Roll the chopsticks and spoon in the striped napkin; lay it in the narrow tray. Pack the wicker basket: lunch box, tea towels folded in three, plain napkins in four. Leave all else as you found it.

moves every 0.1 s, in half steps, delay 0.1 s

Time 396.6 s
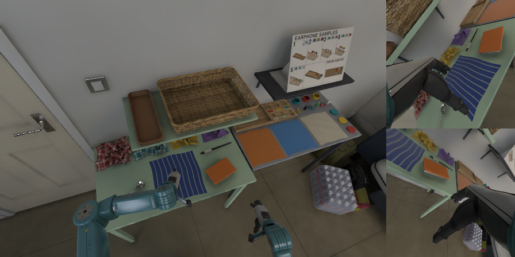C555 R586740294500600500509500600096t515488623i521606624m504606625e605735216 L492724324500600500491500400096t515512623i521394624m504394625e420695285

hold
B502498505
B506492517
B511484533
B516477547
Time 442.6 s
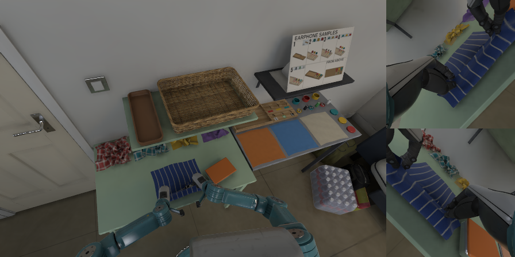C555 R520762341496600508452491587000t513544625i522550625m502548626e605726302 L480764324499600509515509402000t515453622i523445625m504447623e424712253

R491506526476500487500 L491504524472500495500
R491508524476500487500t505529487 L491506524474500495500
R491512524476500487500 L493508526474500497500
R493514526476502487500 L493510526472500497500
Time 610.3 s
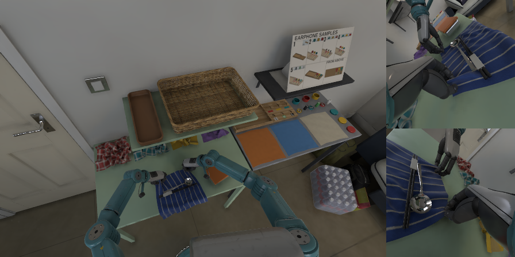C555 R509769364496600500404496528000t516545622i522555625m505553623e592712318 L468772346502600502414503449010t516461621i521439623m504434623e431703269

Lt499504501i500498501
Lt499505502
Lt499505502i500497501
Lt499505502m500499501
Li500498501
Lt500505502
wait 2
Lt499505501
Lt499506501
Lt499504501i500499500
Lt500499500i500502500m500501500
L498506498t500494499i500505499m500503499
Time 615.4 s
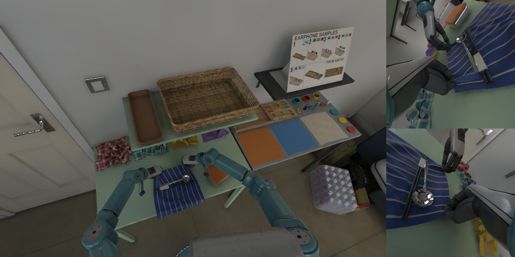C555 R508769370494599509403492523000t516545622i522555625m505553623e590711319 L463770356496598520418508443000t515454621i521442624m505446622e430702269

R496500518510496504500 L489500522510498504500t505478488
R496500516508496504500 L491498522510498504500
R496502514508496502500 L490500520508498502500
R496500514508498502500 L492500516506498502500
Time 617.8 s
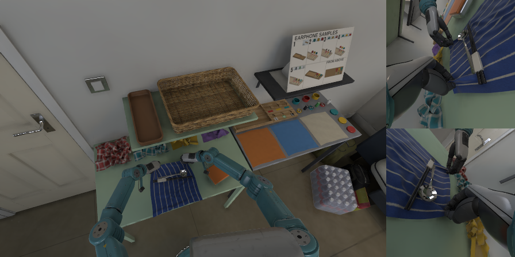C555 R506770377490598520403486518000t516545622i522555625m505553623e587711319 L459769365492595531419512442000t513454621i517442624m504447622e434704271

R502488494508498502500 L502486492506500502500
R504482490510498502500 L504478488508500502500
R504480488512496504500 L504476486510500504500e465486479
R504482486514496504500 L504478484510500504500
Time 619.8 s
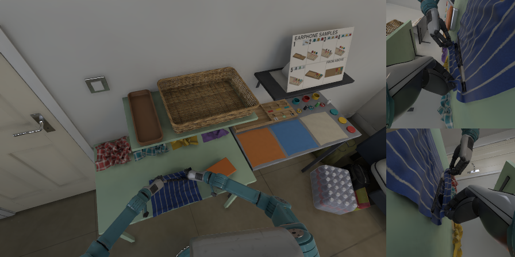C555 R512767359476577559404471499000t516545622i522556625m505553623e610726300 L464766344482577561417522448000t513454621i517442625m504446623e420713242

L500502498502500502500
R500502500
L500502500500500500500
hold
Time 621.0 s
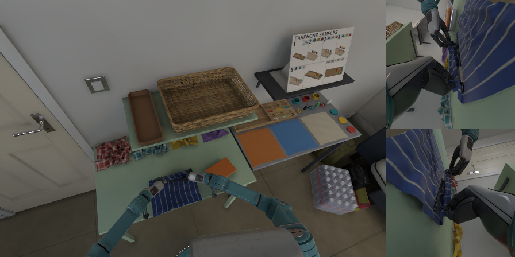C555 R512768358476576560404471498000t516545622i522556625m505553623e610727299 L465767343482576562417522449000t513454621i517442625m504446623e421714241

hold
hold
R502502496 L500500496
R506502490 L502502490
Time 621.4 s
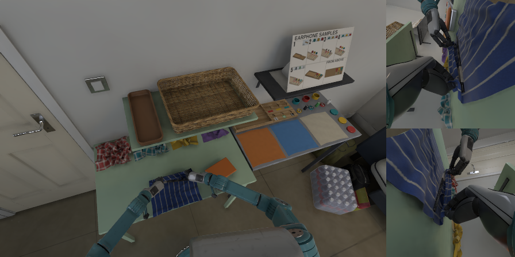C555 R512768358476576560404471498000t516545622i522556625m505553623e610727299 L465767343482576562417522449000t513454621i517442625m504446623e421714241

R508502482 L502504484
R510502480 L504504482
R510502480 L504504480
R510502480 L502502482
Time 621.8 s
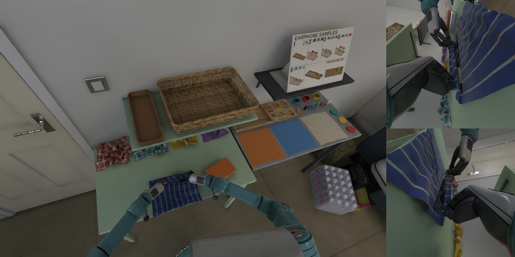C555 R513768355475576560404471498000t516545622i522556625m505553623e612728296 L465768340482576562417522449000t513454621i517442625m504446623e421716238

R508502484 L502502484
R506504490t502518492 L500502490
R504502496t501512495i498488495m500497499 L500502494
Rt500499500i498496498m500502501
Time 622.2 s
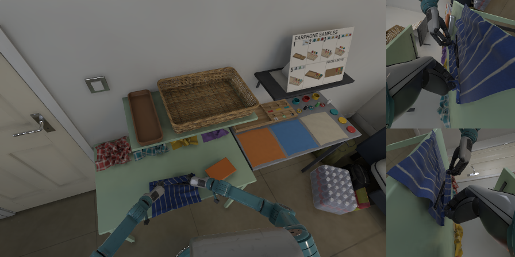C555 R515769352475576560404471498000t516545622i522556625m505553623e614729293 L466768337482576562417522449000t513454621i517442625m504446623e421716235

Rt500489502i499503500m500507502 L498500500
Rt500487502i499504500
Rt500489502m500505501
Rt500495501i500501500
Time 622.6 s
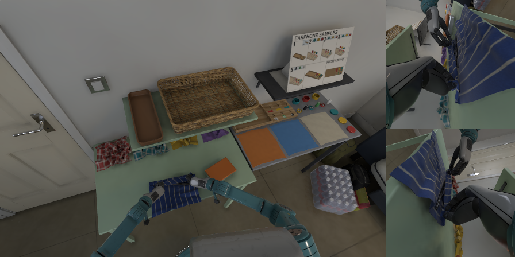C555 R515769351476576560404471498007t516537624i521560626m504559625e614729293 L466768337482576562417522449000t513454621i517442625m504446623e421717235

Rt500499501
Rt500498500i500502499m500502500
Ri500502499m500503500
hold
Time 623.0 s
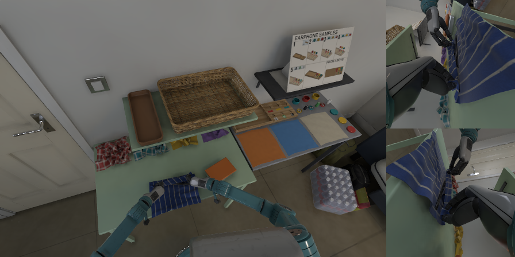C555 R515769351476576560404471498015t515532625i521563626m504561626e614729293 L466768337481576562417522449000t513454621i517442625m504446623e421716235

hold
Rt500497500i500502500m500503500
Rt500497500i500503500
Rt500497500
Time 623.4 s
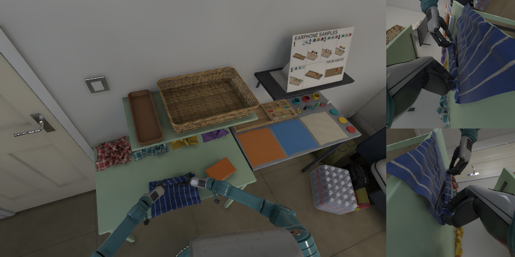C555 R515769352476576560404471498019t515530624i521565625m504564626e614729293 L466768337481576562417522448000t513454621i517442624m504446623e421716235

Ri500501500
R500498502498502500500t500498500m500502500
R498488506490508502500t500498500
R498474510480516504500t500497500i500501500m500503500 Li503520492
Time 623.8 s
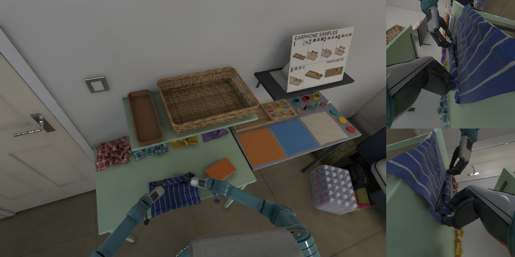C555 R515769352476576560404471499025t515527624i521568625m504567626e614729293 L466768337482576562417522448000t513454621i517442625m504446623e421716235

R498466514474520505500
R498468514474520507500
R498480510484514504500i500501500 Lt503479489m501505498
Li492513494
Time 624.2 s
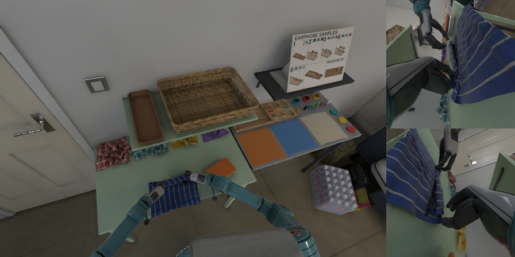C555 R515763354480585549406469516029t515525624i521569625m504569626e611729294 L466768337482576562417522448000t515450620i528448624m504447623e421716235

R500498500
R500500500500500500500 Lt504481490i493514493m500507497
Li496517492
R500500500
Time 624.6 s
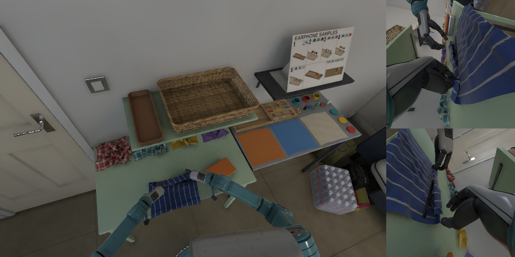C555 R515762354481586547407469519030t515525624i521569625m504570626e610730294 L466768337482576562417522448000t513449620i523445625m503446623e421717235

Li498519491
hold
hold
hold
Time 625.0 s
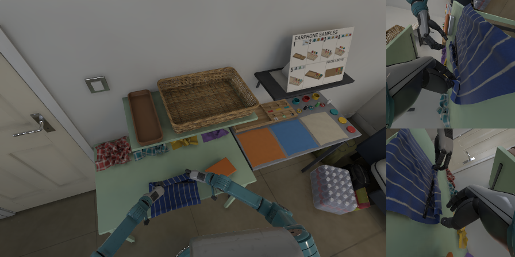C555 R515762354481586547407468519030t515525624i521569625m504570626e610730294 L466768337482576562417522449000t513448620i522445625m502445623e421717235

hold
hold
hold
hold
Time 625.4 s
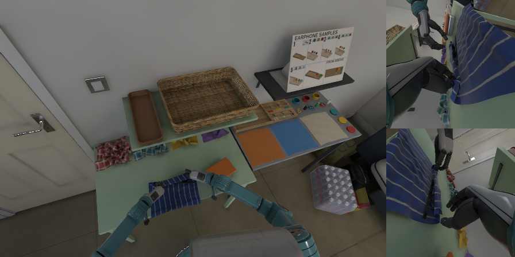C555 R515762354481586547407469519030t515525624i521569625m504570626e610730294 L466768337481576562417522448000t513448620i523445625m503445623e421717235

hold
hold
hold
hold
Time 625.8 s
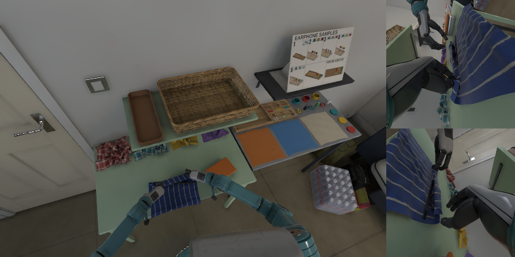C555 R515762354481586547407469519030t515525624i521569625m504570626e610730294 L466768337482576562417522448000t513448620i523445625m503445623e421717235

hold
hold
hold
hold
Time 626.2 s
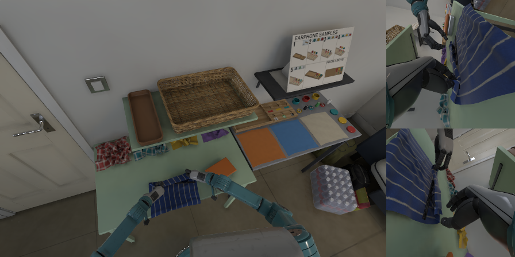C555 R515762354481586547407469519030t515525624i521569625m504570626e610730294 L466768337482576562417522448000t513448620i523445625m503445623e421717235

hold
hold
hold
hold
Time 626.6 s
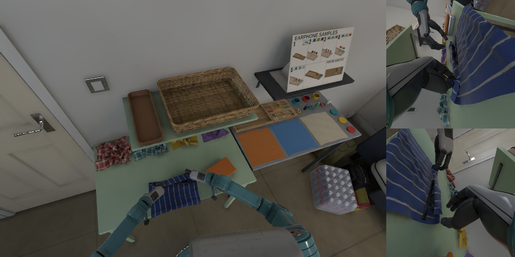C555 R515762354481586547407469519030t515525624i521569625m504570626e610730294 L466768337482576562417522448000t513448620i523445625m503445623e421717235

hold
hold
hold
hold
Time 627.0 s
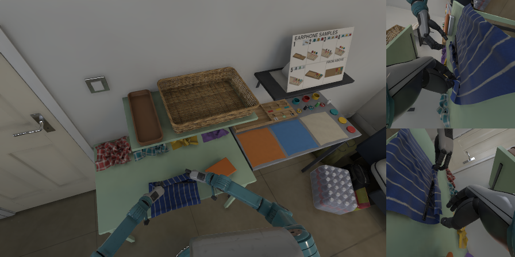C555 R515762354481586547407469519030t515525624i521569625m504570626e610730294 L466768337482576562417522448000t513448620i523445625m503445623e421717235

hold
hold
hold
hold
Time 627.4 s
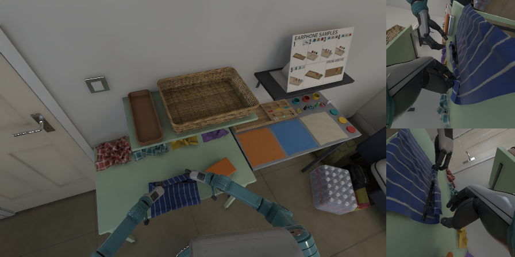C555 R515762354481586547407469519030t515525624i521569625m504570626e610730294 L466768337482576562417522448000t513448620i523445625m503445623e421717235

hold
hold
hold
hold
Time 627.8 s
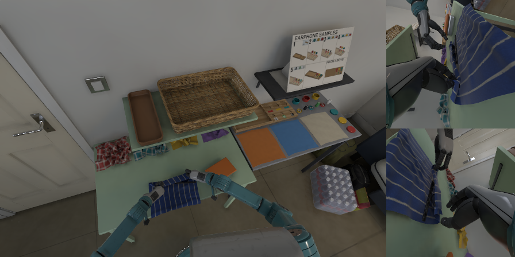C555 R515762354481586547407469519030t515525624i521569625m504570626e610730294 L466768337482576562417522448000t513448620i523445625m503445623e421717235

hold
hold
hold
hold
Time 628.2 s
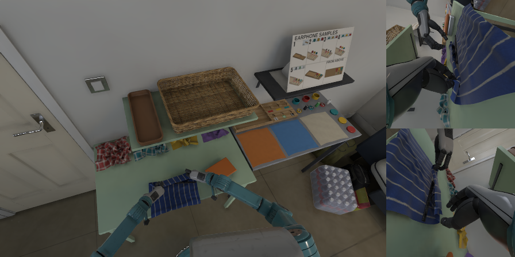C555 R515762354481586547407469519030t515525624i521569625m504570626e610730294 L466768337482576562417522448000t513448620i523445625m503445623e421717235

hold
hold
hold
hold
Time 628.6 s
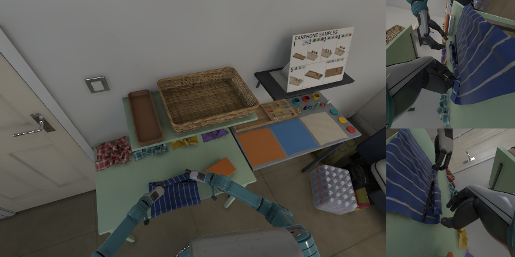C555 R515762354481586547407469519030t515525624i521569625m504570626e610730294 L466768337482576562417522448000t513448620i523445625m503445623e421717235

hold
hold
hold
hold
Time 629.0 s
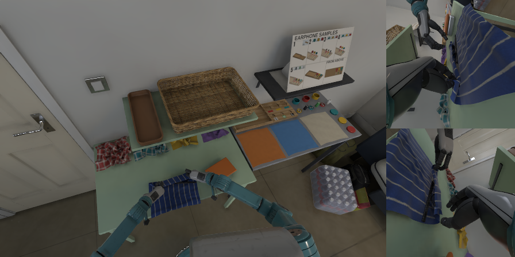C555 R515762354481586547407469519030t515525624i521569625m504570626e610730294 L466768337482576562417522448000t513448620i523445625m503445623e421717235

hold
hold
hold
hold
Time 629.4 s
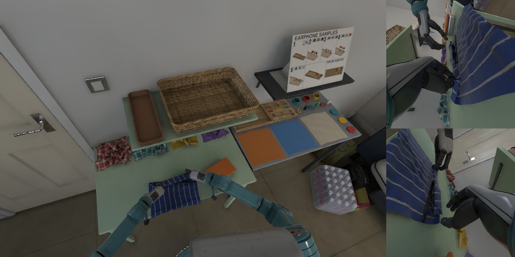C555 R515762354481586547407469519030t515525624i521569625m504570626e610730294 L466768337482576562417522448000t513448620i523445625m503445623e421717235

hold
hold
hold
hold
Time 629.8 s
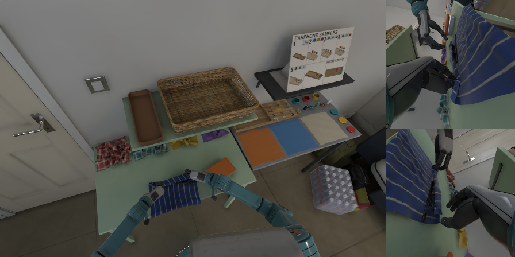C555 R515762354481586547407469519030t515525624i521569625m504570626e610730294 L466768337482576562417522448000t513448620i523445625m503445623e421717235

hold
hold
hold
hold
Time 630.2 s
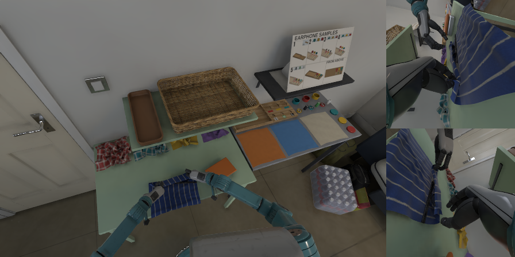C555 R515762354481586547407469519030t515525624i521569625m504570626e610730294 L466768337482576562417522448000t513448620i523445625m503445623e421717235

hold
hold
hold
hold
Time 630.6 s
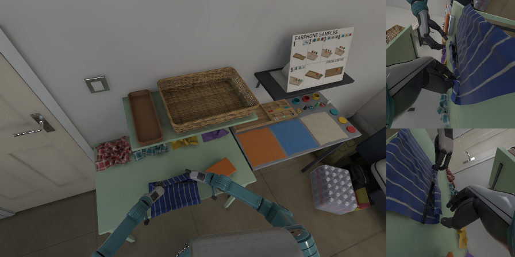C555 R515762354481586547407469519030t515525624i521569625m504570626e610730294 L466768337482576562417522448000t513448620i523445625m503445623e421717235

hold
hold
hold
hold
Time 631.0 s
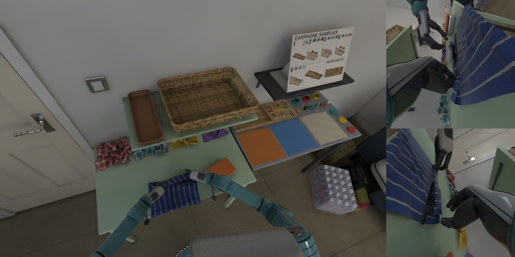C555 R515762354481586547407469519030t515525624i521569625m504570626e610730294 L466768337482576562417522448000t513448620i523445625m503445623e421717235

hold
hold
hold
hold
